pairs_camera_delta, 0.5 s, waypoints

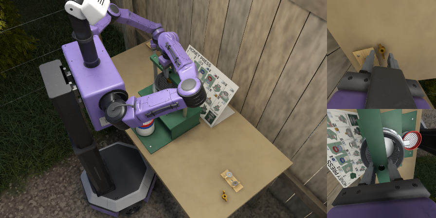R 33 -182 1413, 5 57 82, -81 50 -30, 36. L -36 -370 1932, 1 60 80, -98 16 -11, 40. Base. Camera 1394, -1 -59 -80

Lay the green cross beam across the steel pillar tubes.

R: position x=-3 y=+4 z=+2 rotation rx=+0.0 ry=-0.1 rz=+0.2 grip=-10 | L: position x=-1 y=+0 z=-1 rotation rx=+0.0 ry=+0.1 rz=+0.0 | base forward=+0 left=+0 turn_left=+0.0
